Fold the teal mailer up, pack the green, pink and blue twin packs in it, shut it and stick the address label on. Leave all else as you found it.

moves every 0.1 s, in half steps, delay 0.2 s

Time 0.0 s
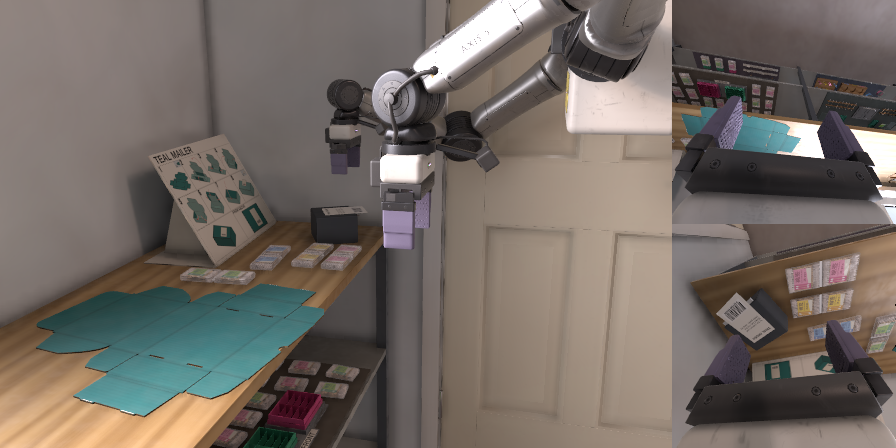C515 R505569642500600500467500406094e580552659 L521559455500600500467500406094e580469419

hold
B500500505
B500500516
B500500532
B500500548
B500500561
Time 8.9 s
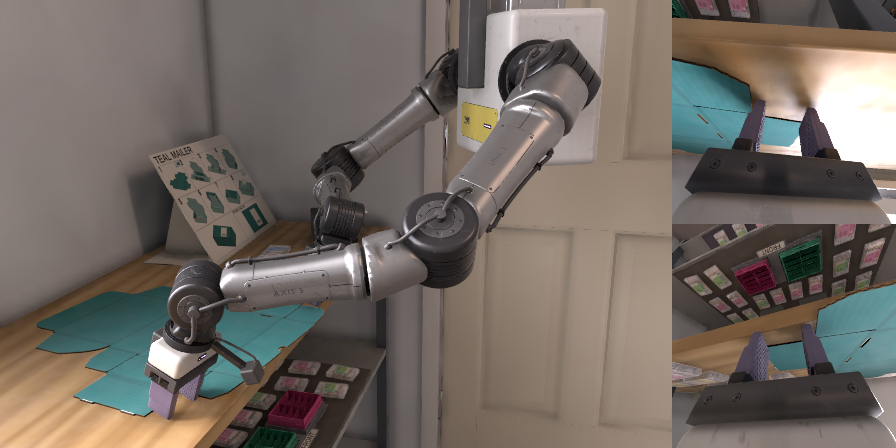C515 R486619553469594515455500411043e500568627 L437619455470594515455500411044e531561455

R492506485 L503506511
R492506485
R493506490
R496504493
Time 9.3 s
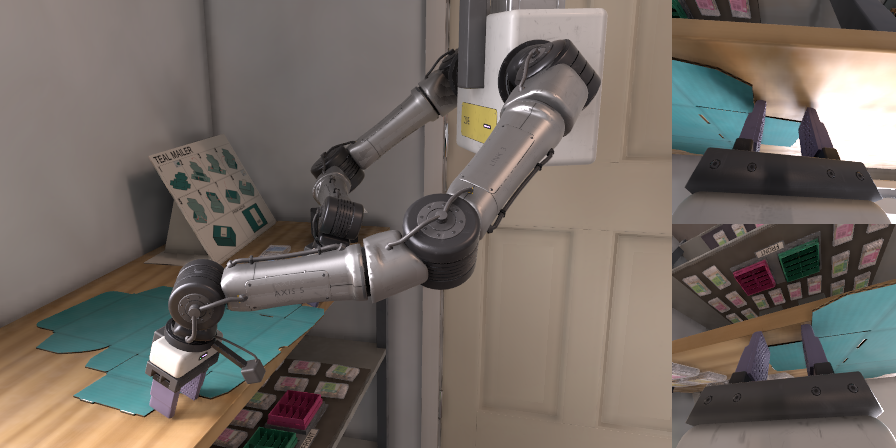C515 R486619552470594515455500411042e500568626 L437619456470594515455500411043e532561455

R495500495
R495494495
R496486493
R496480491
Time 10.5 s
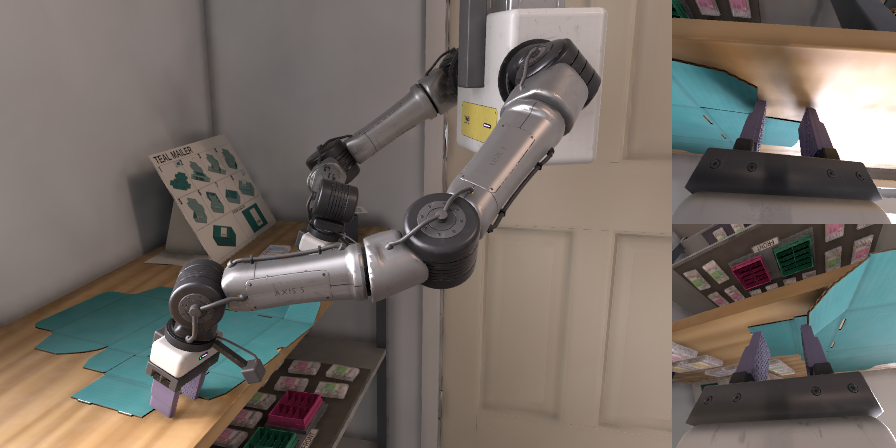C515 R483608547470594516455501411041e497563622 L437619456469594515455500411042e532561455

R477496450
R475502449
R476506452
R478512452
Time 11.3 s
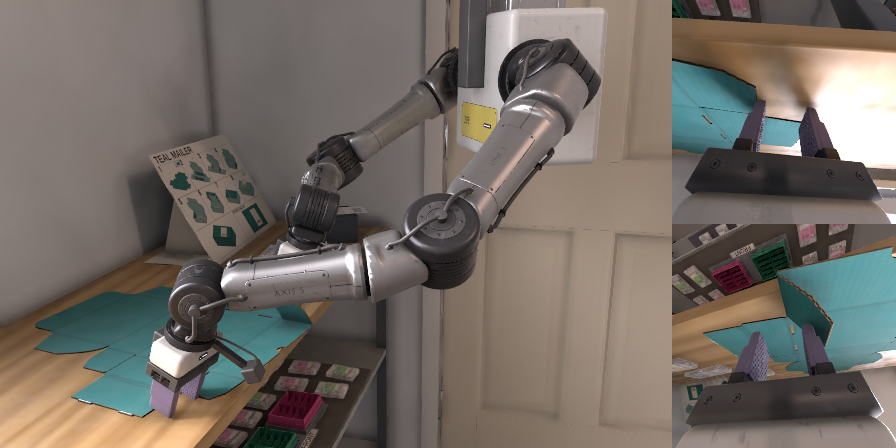C515 R474609529470594516455500411043e498559604 L437619456469594515455500411043e532561455

R495534488
R497528495 L502506507
R501518498 L505506512
R501510502 L508506517
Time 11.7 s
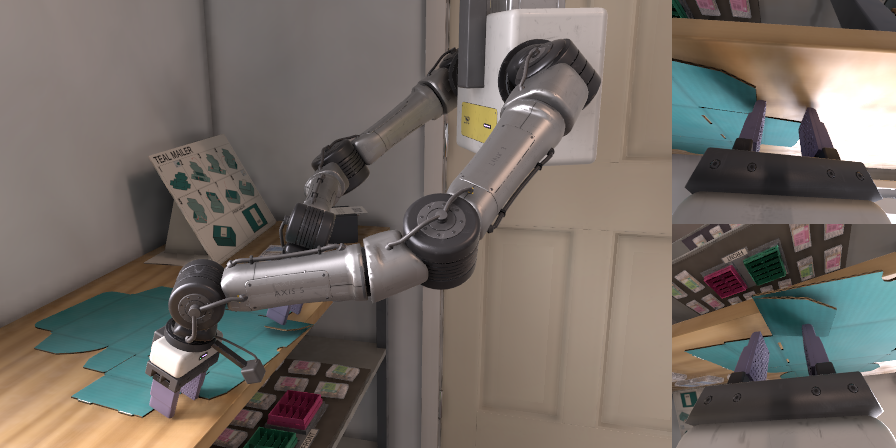C515 R472616525469594516455500411043e501560598 L437619456469594515455500411043e532561455

L508506517
hold
hold
L506500514
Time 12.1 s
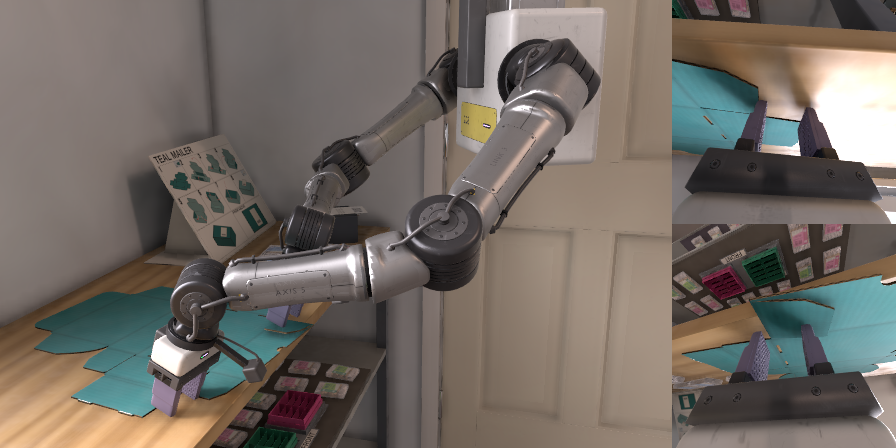C515 R472617525469594515455500411042e502561597 L438619456469594514455499411041e533562454

L506496514
L506488516
L506484516
L507482519
L509480521
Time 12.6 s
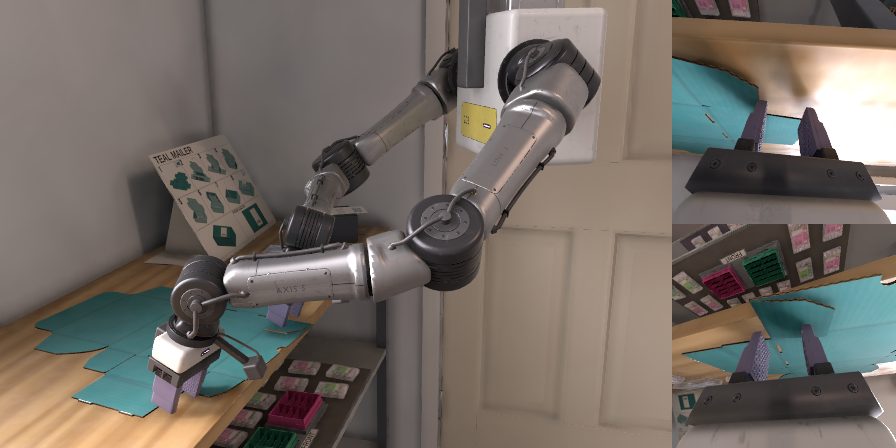C515 R472617525469594515455500411042e502561597 L438617456469594514455498411041e533561454

L509476525
L511476528
L514478531
L515480535
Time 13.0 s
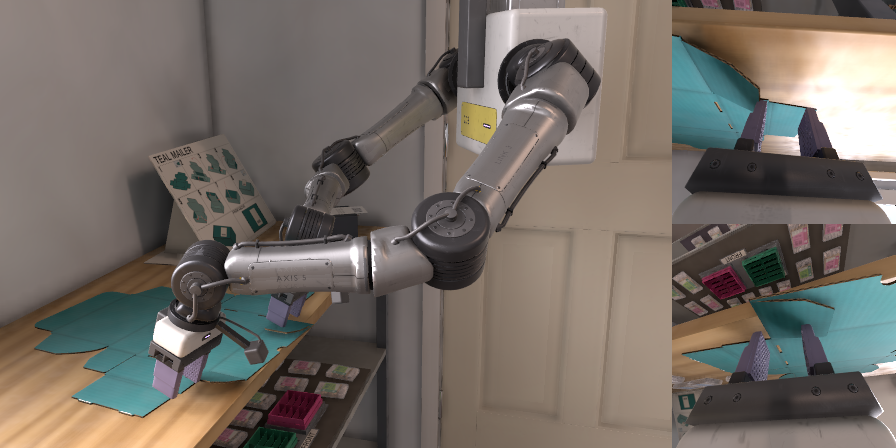C515 R472617525469594515455500411042e502561597 L439612458469594514455498411041e535560452

L519486543
L522494548
L526504557
L527504553
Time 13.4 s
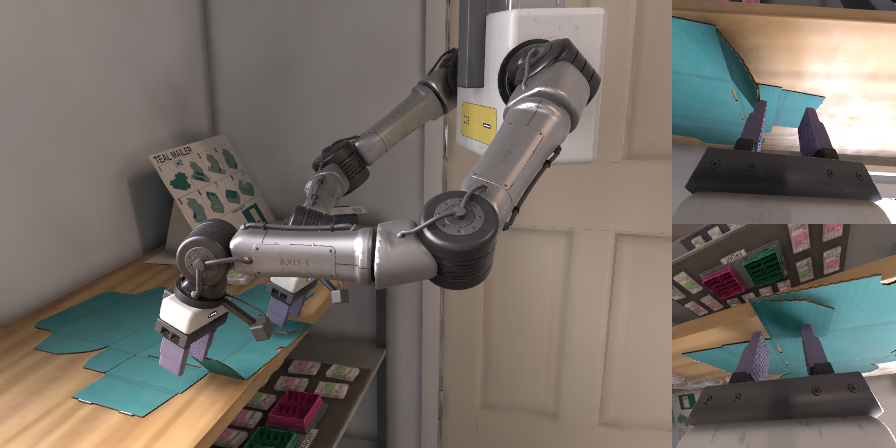C515 R472617525469594515455500411042e502561597 L441605462469594515455499411041e537559449

L526506549
L526514549
L524524546
L520532541
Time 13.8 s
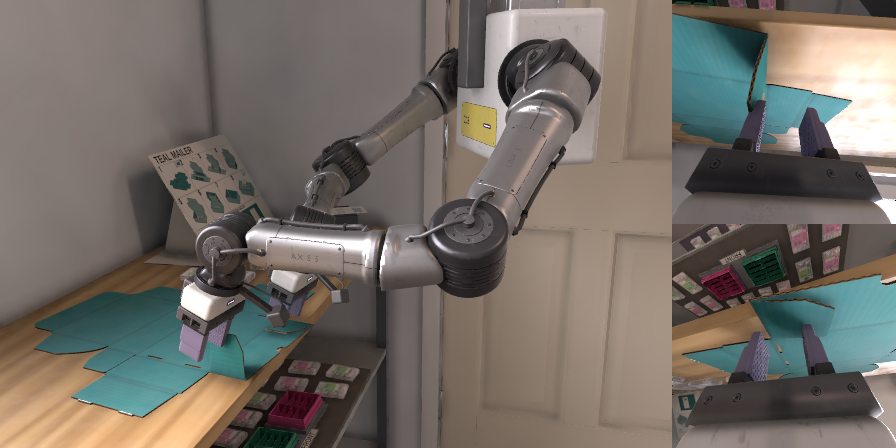C515 R472617525469594514455499411043e502561597 L446606473469594515455500411043e540562449

L516536532
L512536522
L509534513
R501504502 L505522505
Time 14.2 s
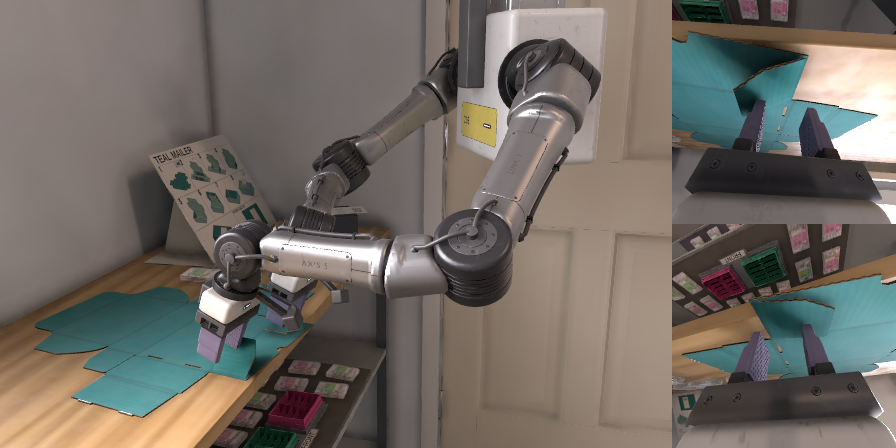C515 R472617525469594514455499411043e502561597 L450612482469594515455500411043e542566450

R501474502 L503484503
R501442502 L502444501
R499424502e477466508 L499424498
R501434502e479468509 L496432493
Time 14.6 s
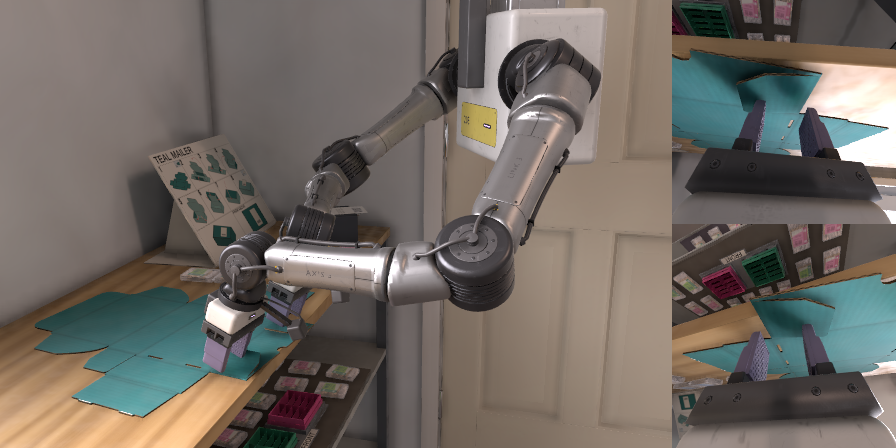C515 R472615525469594515455500411044e501560597 L451615483470594516455500411044e543568451

R513466512 L497466481
R528504520 L502504469
R531536517 L508536471
R526546505 L512548479
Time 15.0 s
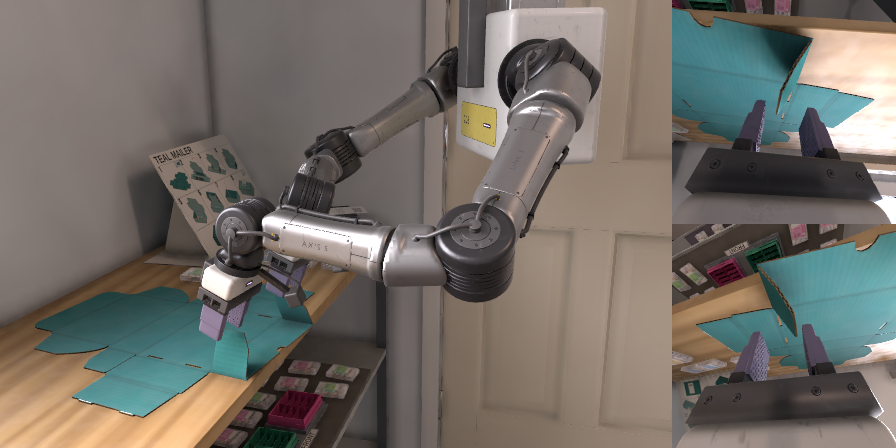C515 R473602526469594515455499411044e497555600 L451602482469594516455500411044e542563448

R513534499 L510534488
hold
L498500501
R500500500500500500460 L498500501500498500460
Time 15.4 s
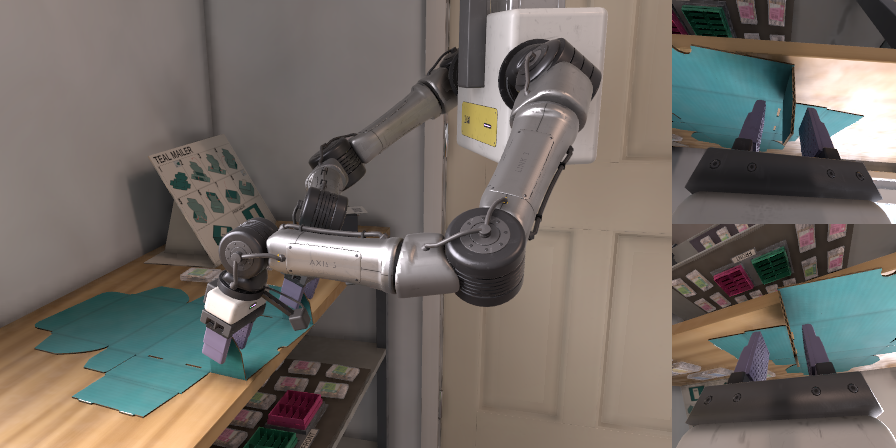C515 R478610528469594515455500411044e500560602 L453610477470594516455500411044e545565447

R502500501500500500460 L500502500500500500460
R502500501500500500460 L500502500500500500460
L500500500
hold
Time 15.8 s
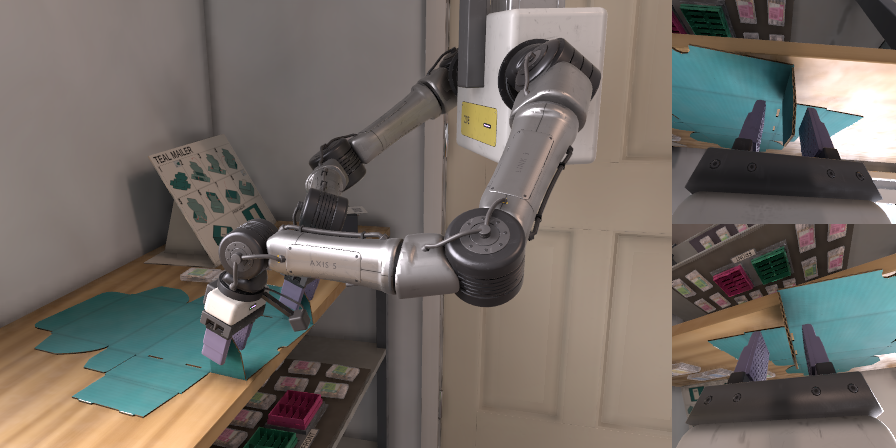C515 R478610528469594515455500411044e500560602 L452610477469594516455500411044e545565447

R498500499500500500464
hold
R500500500
L500500500500500500466
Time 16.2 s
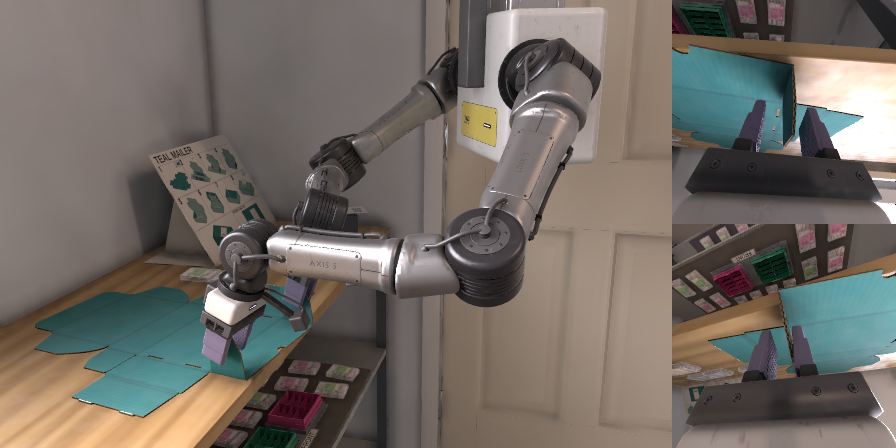C515 R478610528469594516455500411018e500560602 L452610477469594516455500411043e545565447

hold
hold
hold
hold
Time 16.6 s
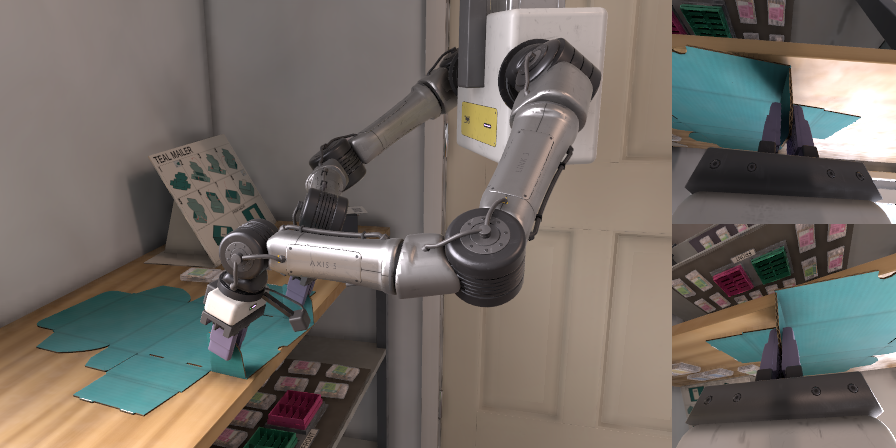C515 R478610528469594515455500411002e500560602 L452610477469594516455500411007e545565447

hold
R500500485501498498500 L501500482
R500498469 L502498463498498499500
R501498452500496500500 L504498447498496501500e512484479
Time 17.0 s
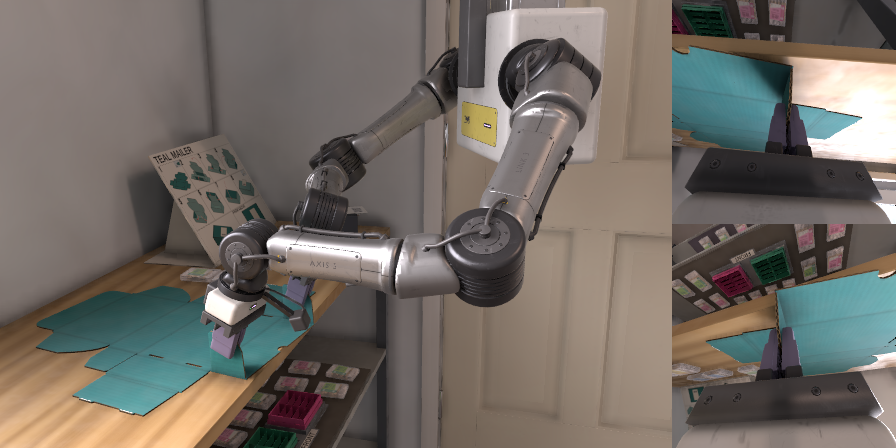C515 R478610528469594515455500411002e500560602 L452610477470594516455501411002e545565447

R499500450500494500500 L508498442498494501500
R496500462502488501500 L516500450500488500500
R493498481502480501500 L529500464500480500500
R487500517502470501500e480490528 L540500497498470501500
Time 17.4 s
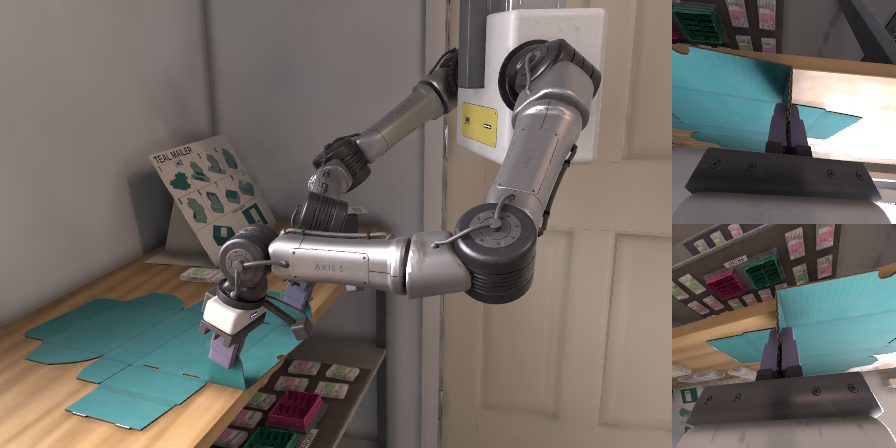C515 R478610518469594514458499409002e502559594 L454610467469594515458501409002e547562444

R483500547500466500500e468494564 L547500526498466499500
R485500562502468501500e468496576 L548502545500468500500
R494500559502472501500 L547500546500472500500
R510500546502482499500 L545500540498482499500
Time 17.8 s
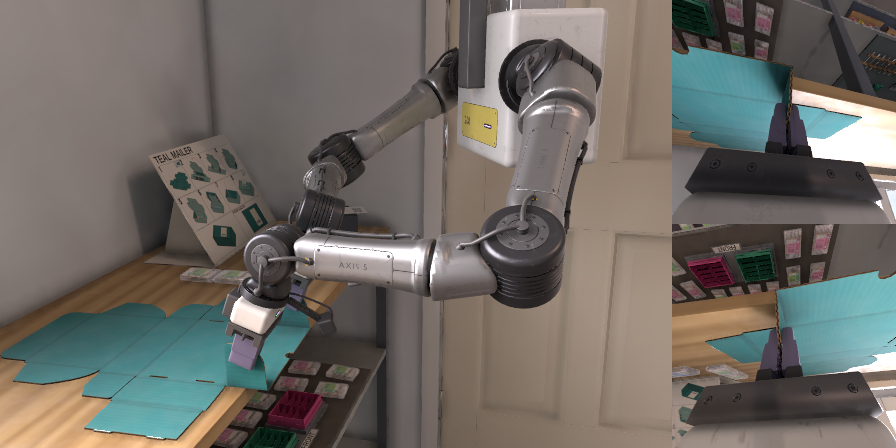C515 R475609523466594507478499402002e499557598 L462610468467594508478500402002e555562440

R522502541502490499500 L542500535498490499500
R525502536 L536502533
R522504531500496500500 L530504527500496500500
R513502520 L518502516
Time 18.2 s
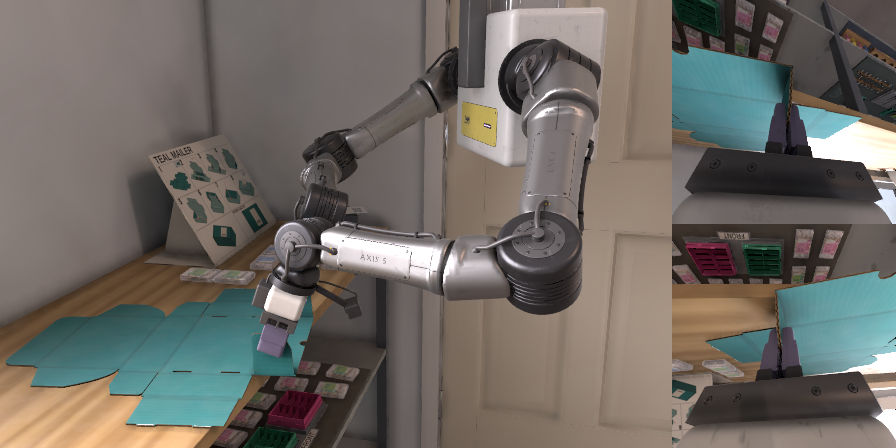C515 R477609532466594503490500401002e496558611 L471609476466594503490500400002e560564439

hold
R500502500502500499500
R500502500
hold
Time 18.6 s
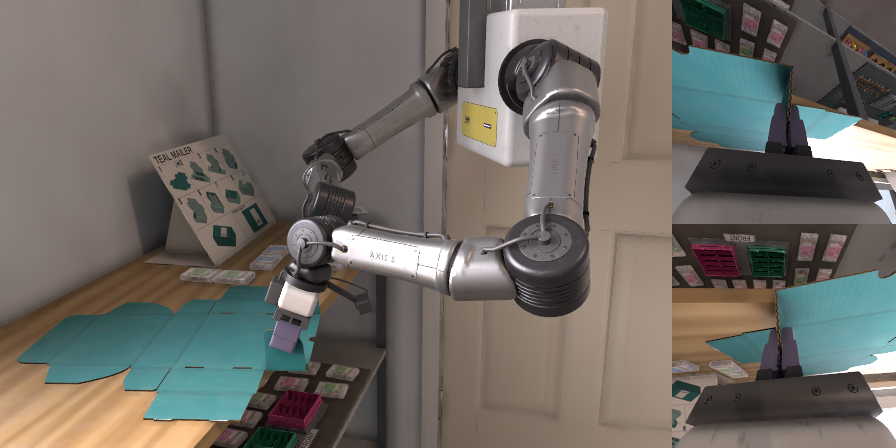C515 R480610536466594502491499400002e495559616 L475610479466594504491501400002e563565439

R500500500500500500512 L499500498498500499512
hold
hold
R500500500
hold
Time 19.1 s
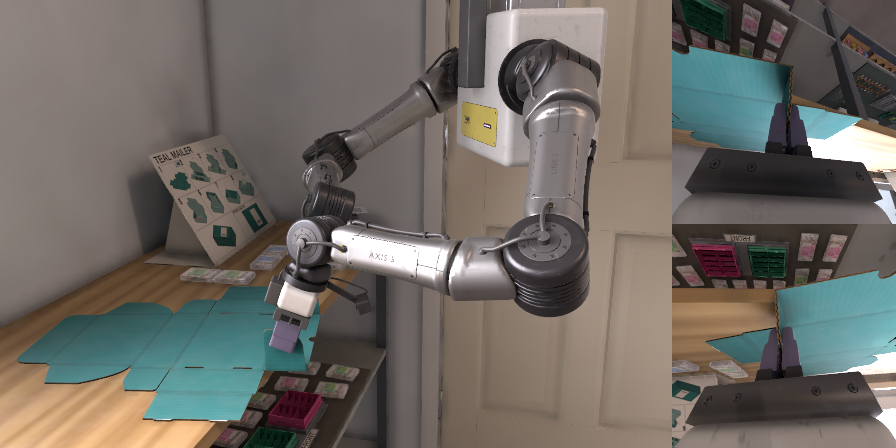C515 R480610536466594502491499400007e495559616 L475610479466594504491501400004e562565439

hold
R500484500502500501506 L500484500500500500506
R500452500e485474500 L500454500
R483434508500500500524 L483434493499500502524
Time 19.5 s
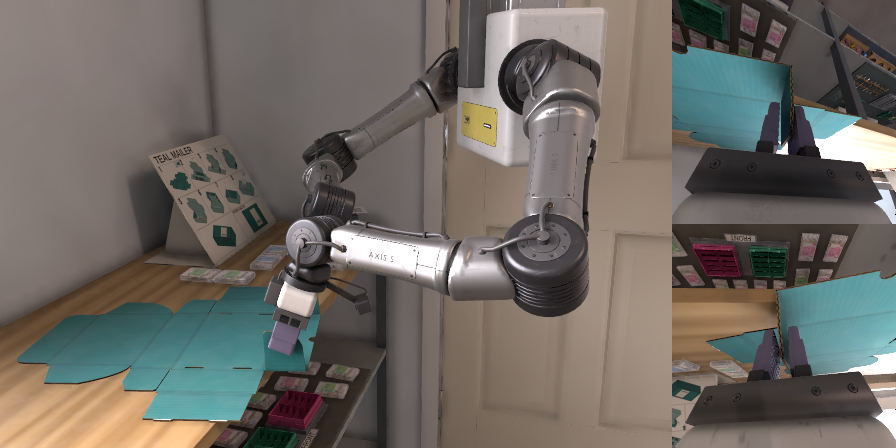C515 R480610536466594503491500400014e495559616 L474610479466594503491500400014e562565439

R456438523499500502500 L455438483501500504500
R432462541500500506500 L427460473501500504500
R419484552500500506500 L414484468500500506500
R412500554500502506500 L407498462500500508500
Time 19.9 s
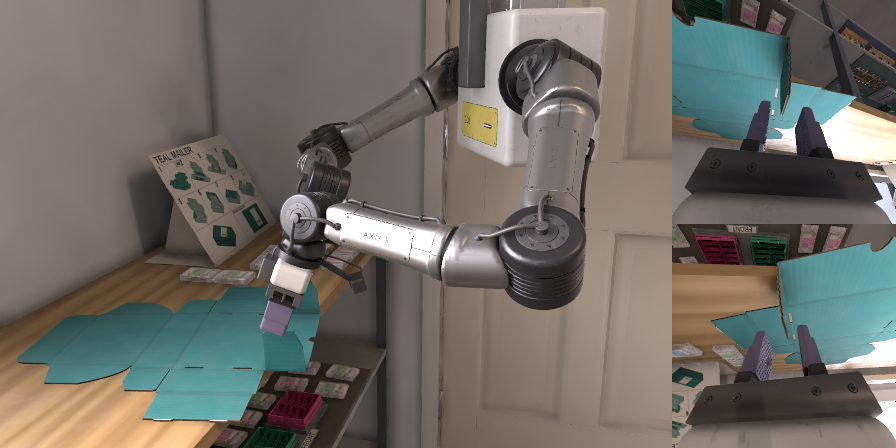C515 R476599538465594503491500400038e492553618 L471599477465593503491500400038e559562438

R412504554502502509500e488478542 L406504459500500508500
R412502554502500509500 L403504460500500508500
R410500554500500508500 L403504460500500508500
R412504556500500508500 L403506462500500508500
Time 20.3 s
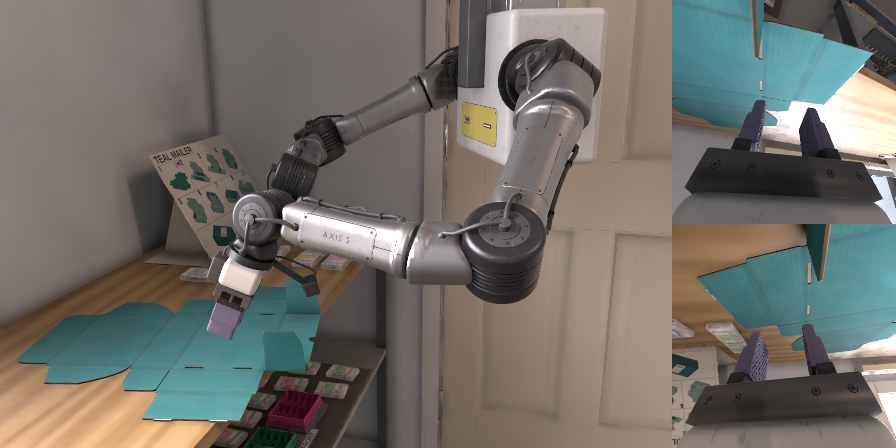C515 R459597549460592504490500400044e489549628 L452597470461592504491500400044e548562443

R412506554500500508500 L405506461500500508500
R418518550500500506500 L411520463500500508500
R427540544501500504500e502504509 L422540468
R447554533e506512502 L441554475
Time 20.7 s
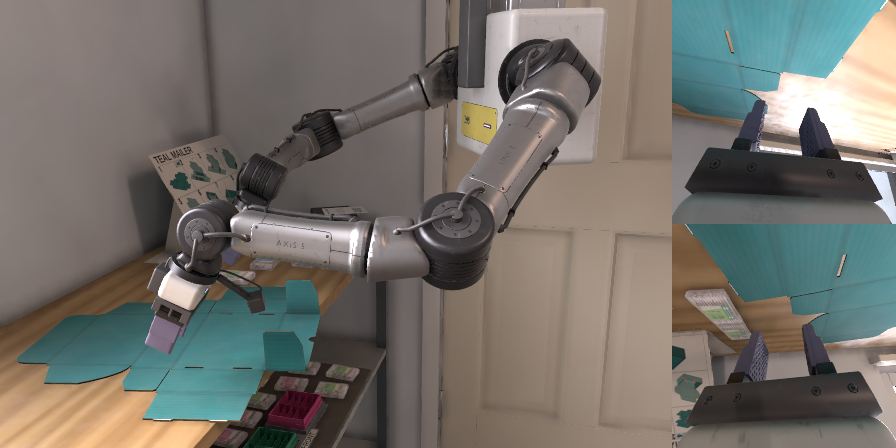C515 R441598561455589504491500400044e489547635 L431598462456590504491500400044e533560452

R466554524e506516493 L459554482499500502500
R482540514 L476542489
R493524504 L490524493
R498508501
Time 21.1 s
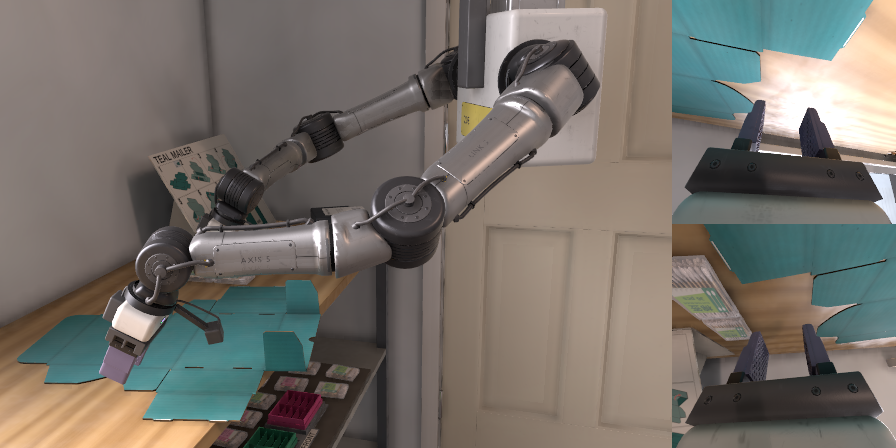C515 R428607568454589505490500400044e489548635 L418607457454589505491501400044e520556464

hold
R500500500 L500502500
hold
hold
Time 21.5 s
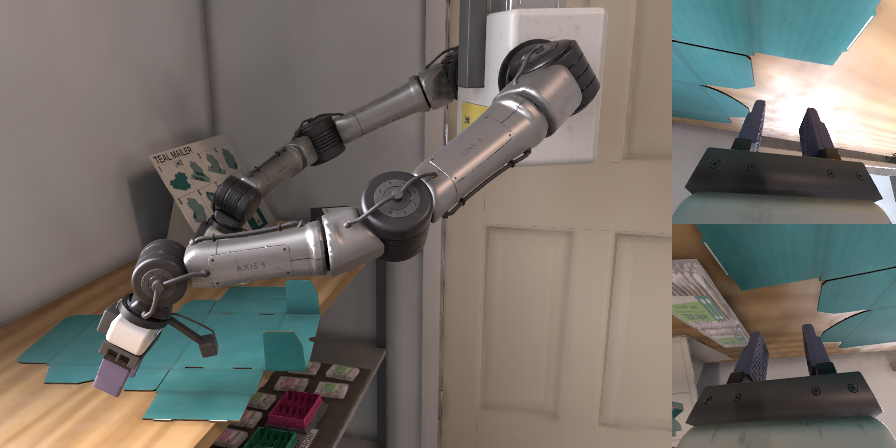C515 R427610569454588504491500400044e490550635 L417610456453588505491500400044e518555467

hold
R498522493 L499520502
R497544487 L498540506
R499546487 L500544508
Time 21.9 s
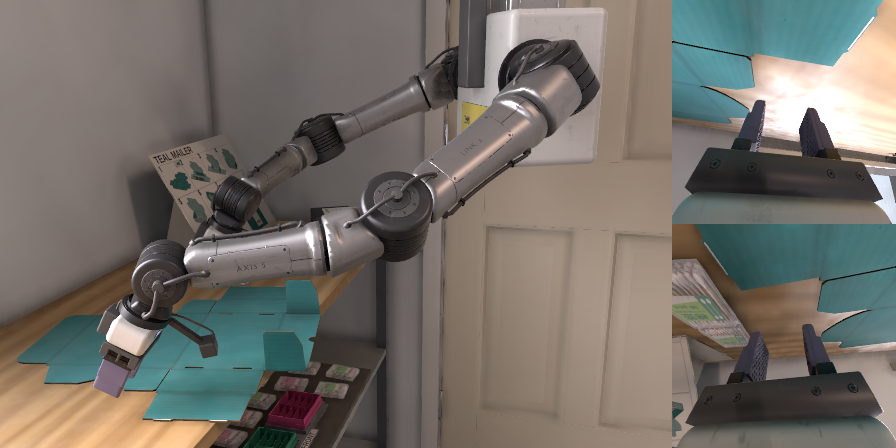C515 R427610569454588504491500400044e490550635 L417610456453588504491500400044e518556467

R500532492 L502532507
R498516493 L502518509
R499506487 L499506512
R499506483
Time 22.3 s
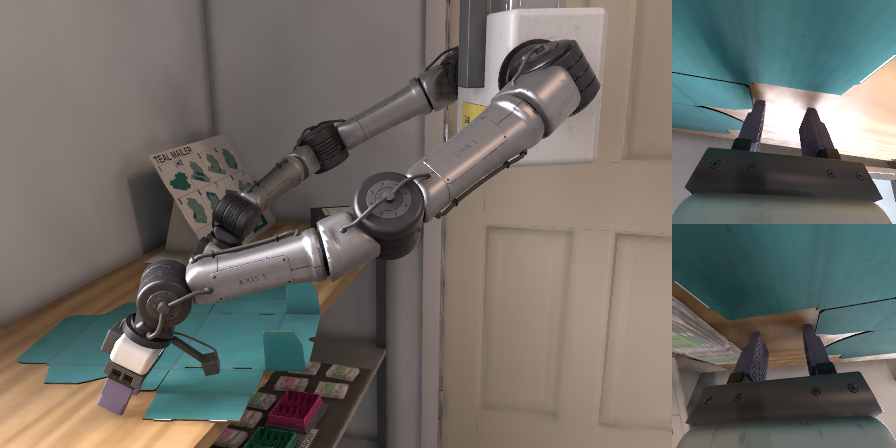C515 R427618567454588505491500400043e491554630 L417618458453588505491500400044e516556472

R499506483 L500504508
R499506487
R501504490
R500500492
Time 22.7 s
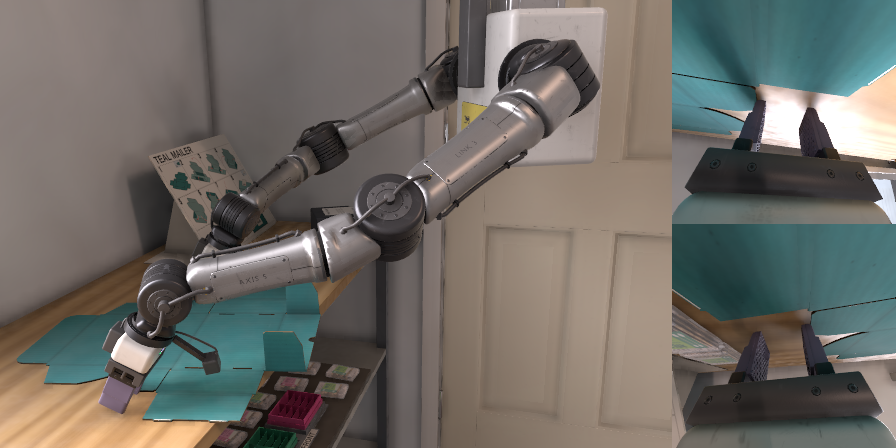C515 R426618565454589505491501400042e492554628 L417618459454588504491500400043e516557472

R501494490
R501488490
R499480487
R500474485
R501470482
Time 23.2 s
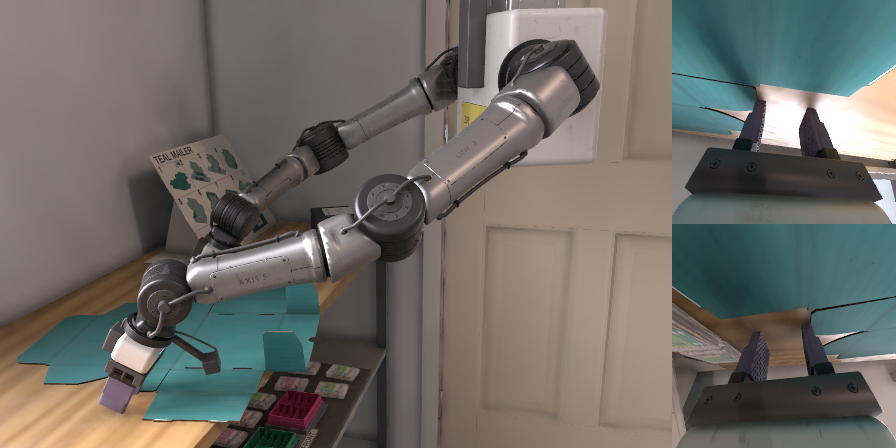C515 R426617565454589505491501400043e491553627 L417618459454588504491500400043e516557472

R502468478e491482493
R501468475e492480492
R500470471
R499474466
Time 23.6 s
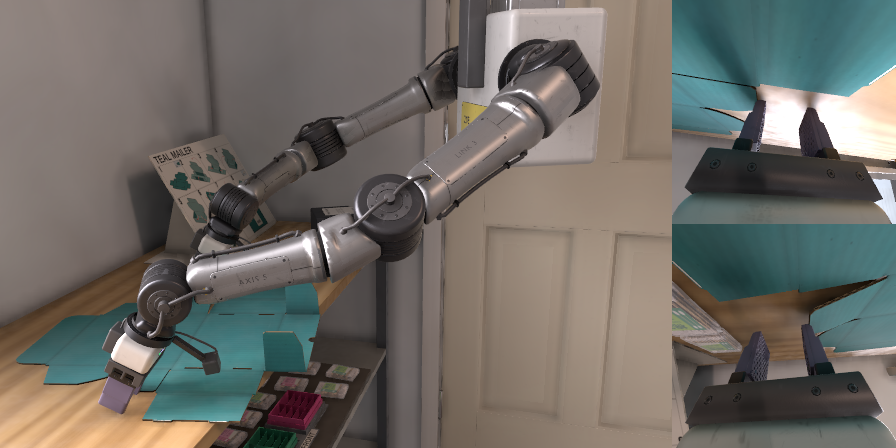C515 R426612563454588506490501400042e490551627 L417618459453588504491500400043e516557472

R499478458
R499486452 L499504504500500500500
R500498442
R498504439
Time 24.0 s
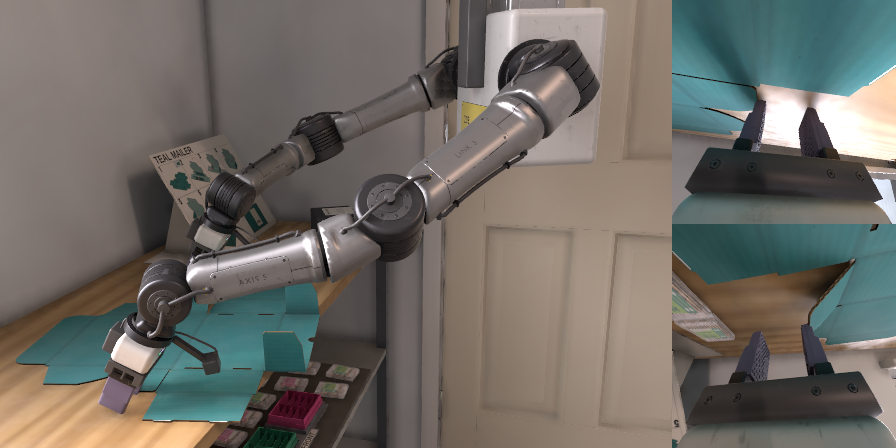C515 R425605559454589505491501400041e489548624 L417618458453588504491500400043e516557472

R497506445499500502500 L501504504
R498514449
R496526453
R497532458
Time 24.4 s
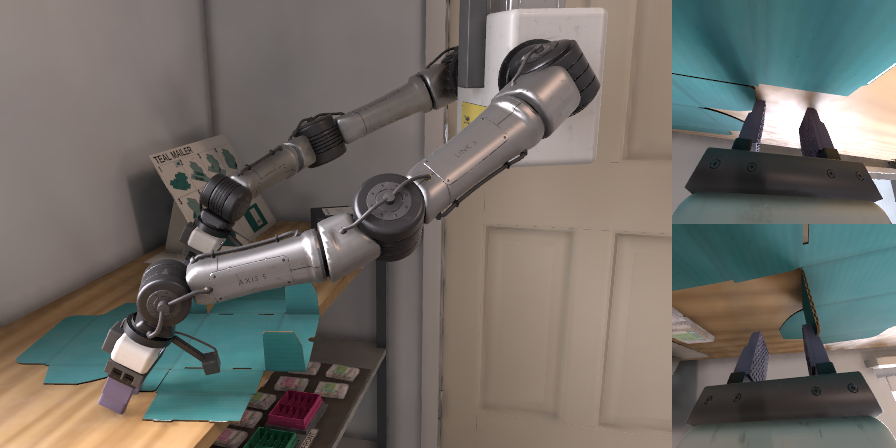C515 R425605546454588504491500400044e490547611 L417618458454588504491500400044e516557472

R498536468
R500536477
R499534487
R500528494
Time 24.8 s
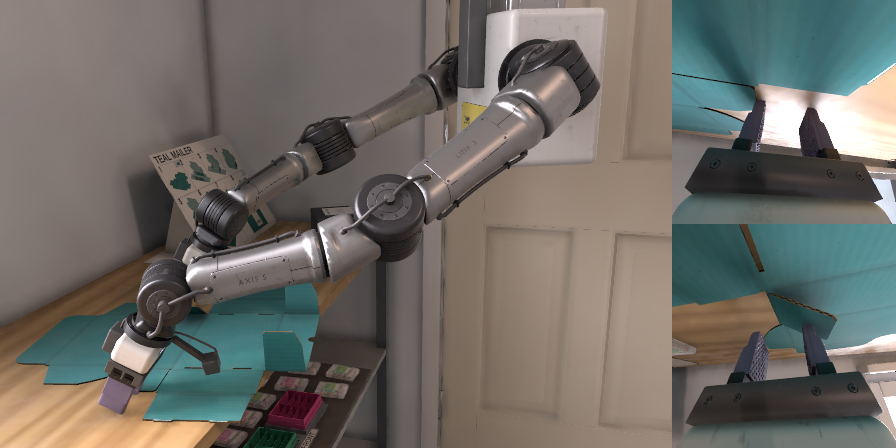C515 R424611537453588504491500400044e495549597 L417618458454588504491500400044e516557472

R501518498
hold
hold
R501510502 L501504513
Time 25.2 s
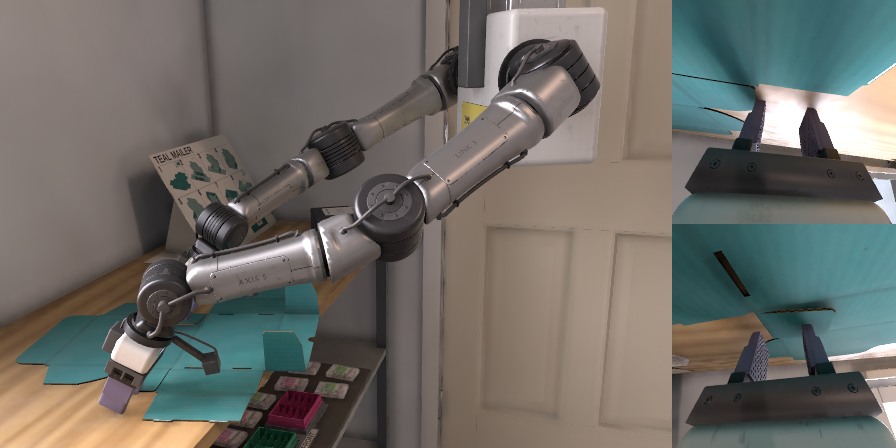C515 R424616535453588504491500400043e499550590 L417618458453588504491500400043e516557472

L501504517
L501504517
L500502515
L500498515
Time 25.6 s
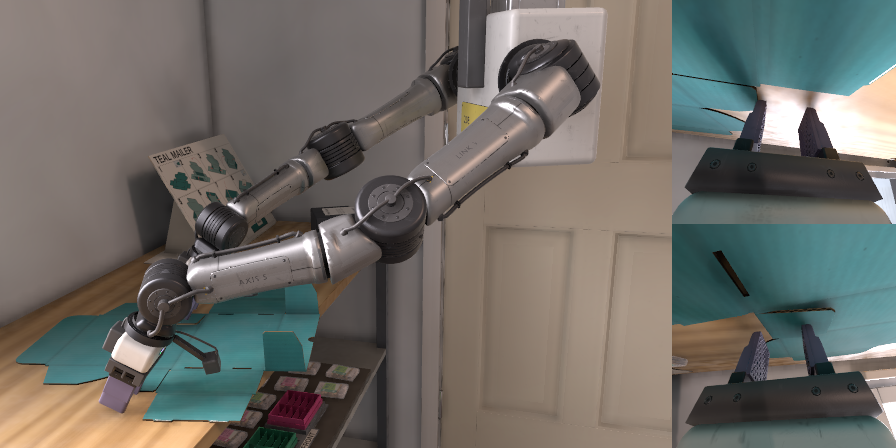C515 R424616535453588503491499400042e499550590 L417618459453588503491499400042e517558472

L500492515
L501486517
L501484517
L501482519
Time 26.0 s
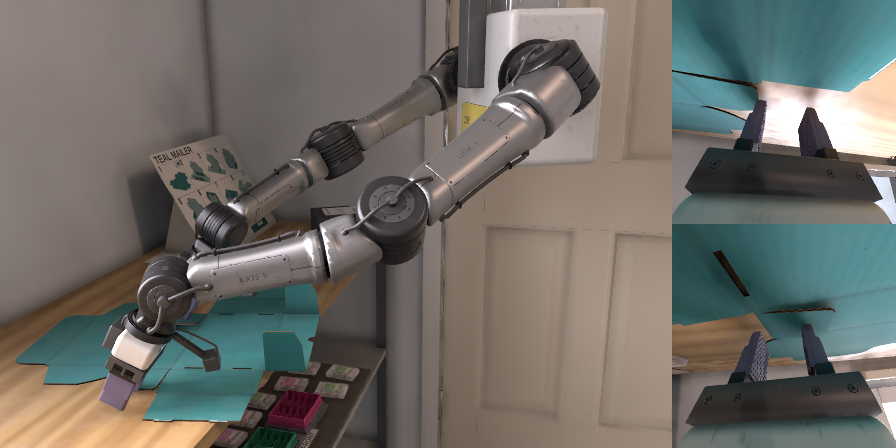C515 R424616535453588503491499400043e499550590 L417617459453588503491498400042e517558471

L500478523
L501474527
L502474530
L501476534
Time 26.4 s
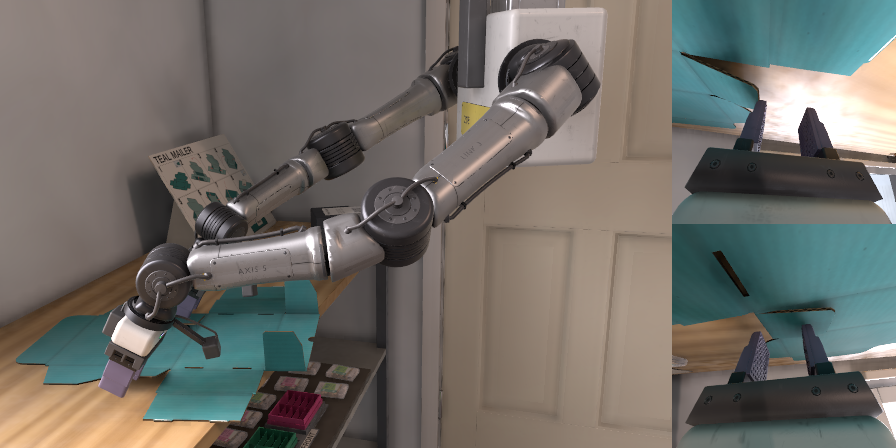C515 R423616535453588503491499400043e499550590 L417612460453588503491499400042e518558469

L502480536
L502484544
L504490551502500501500
L506500562e506510502
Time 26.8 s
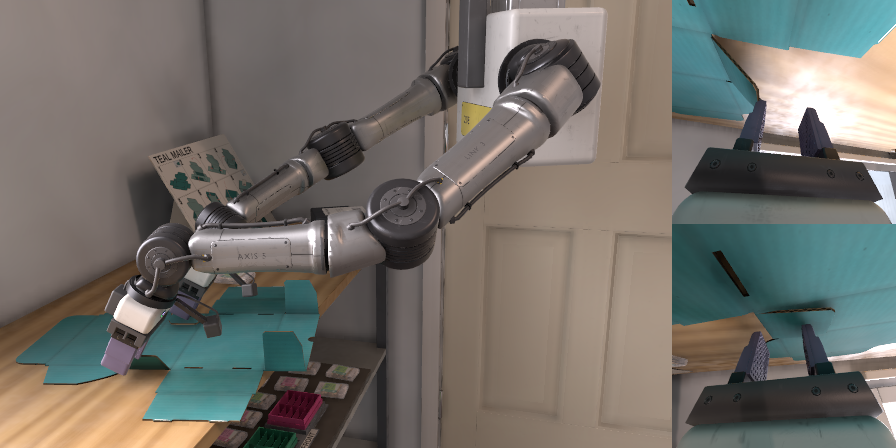C515 R423616535453588504491499400043e499550590 L417605465453588503491499400042e520558466

L506504560
L505508555
L505514555
L506526552
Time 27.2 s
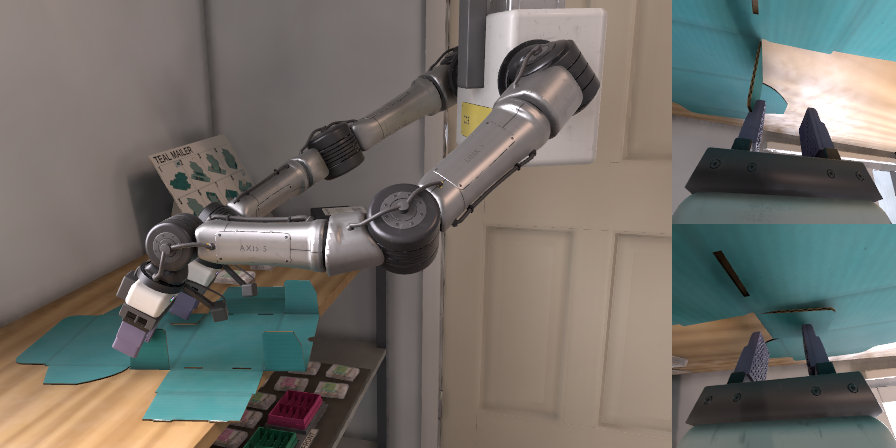C515 R423616535453588503491499400043e499550590 L418605476453588504491499400044e521560467

L505530543
L503536532
L504538524
L504534514
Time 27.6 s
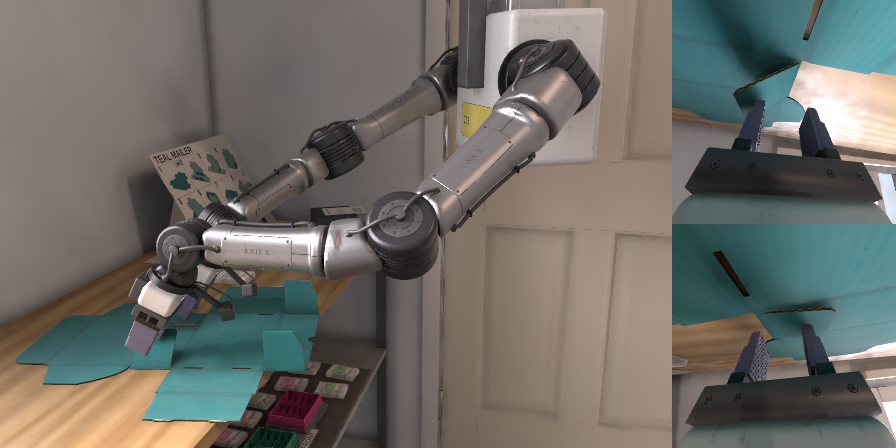C515 R423616535453588503491499400044e499550590 L419610486453588504491500400044e521563470

R504504501 L502522507
R504476501 L501482502
R502442501e471474536 L502442501
R497426503e466464540 L499428498
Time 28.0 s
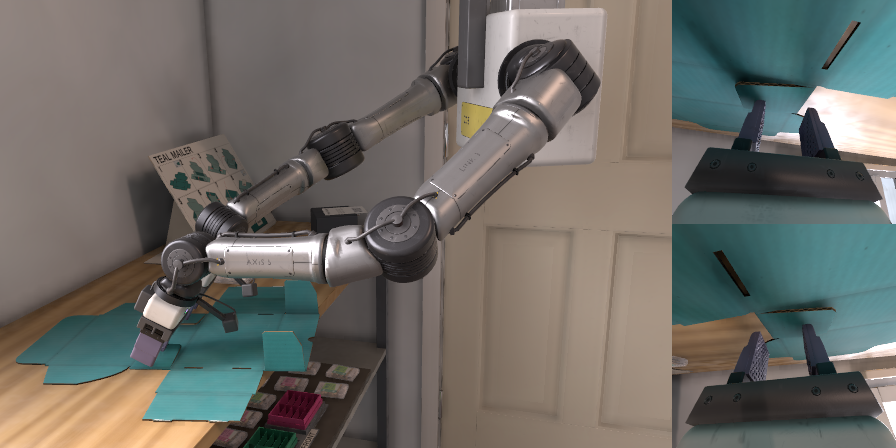C515 R424616535453588504491499400044e499550590 L419615489453588504491500400044e521566474

R496434505 L497436497
R501460504 L499460498
R503482503 L502484499
R502496501
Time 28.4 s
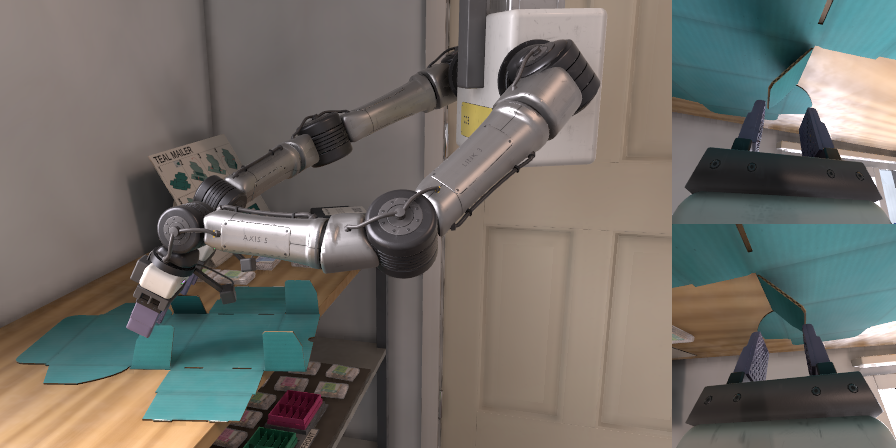C515 R424602536453588504491500400044e493545598 L419602489453588504491500400044e521563470

hold
hold
hold
hold
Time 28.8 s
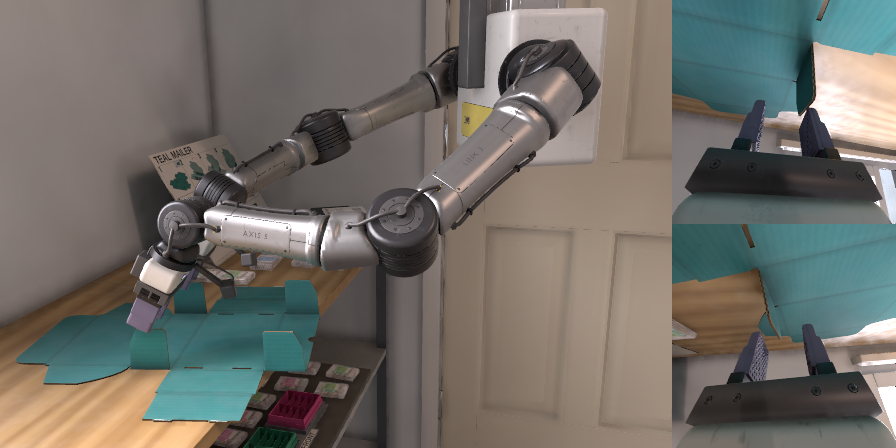C515 R424601536453588504491500400044e492544599 L419601489453588504491500400044e521562469

L499500502
hold
hold
hold
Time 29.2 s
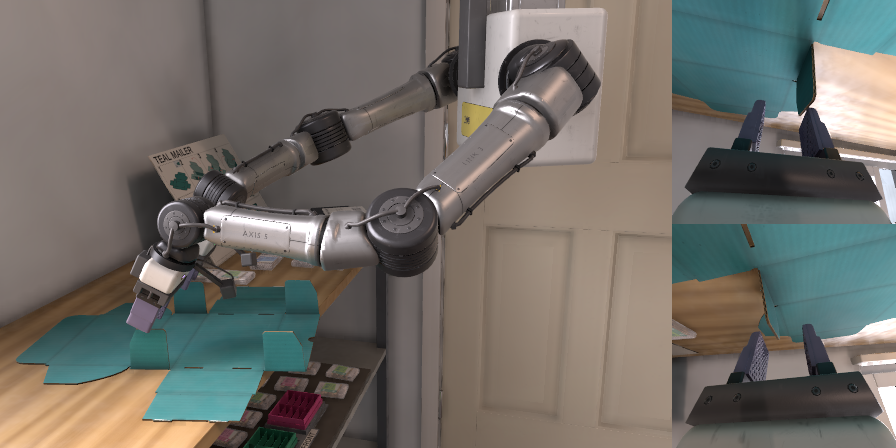C515 R424601536453588504491500400044e492544599 L419601489453588504491500400044e521562469

R528486504500500500492 L497496497501500498460
R559470506 L493490494501500498460
R582464511501500502500 L489486495501500498460
R591468509502500509500 L490486493499500496500
R597482502502500521500e494508544 L488486490499500496464
